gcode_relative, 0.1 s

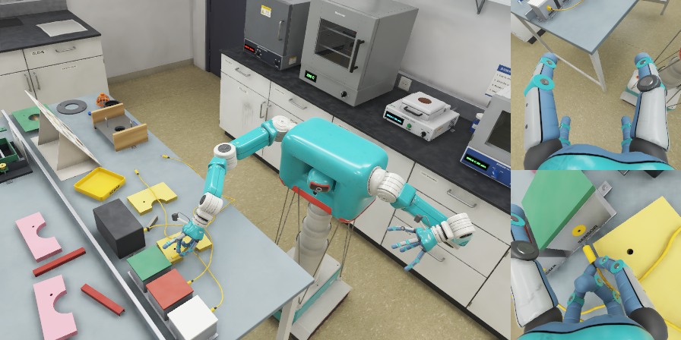R 737 -149 51, 66 -3 -75, -75 4 -66, 67, tips 0 -98 105, 7 0 124, 0 -17 79, -8 0 124. L 240 447 188, 51 -59 -62, -43 -80 40, 126, tips 0 73 123, 73 0 123, 0 -73 123, -73 0 123. Base. Camera 1316 645 1214, -61 -50 -61, -68 73 8

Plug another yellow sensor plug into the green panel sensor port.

T1 G91 G1 X0.7 Y-0.3 Z-0.4
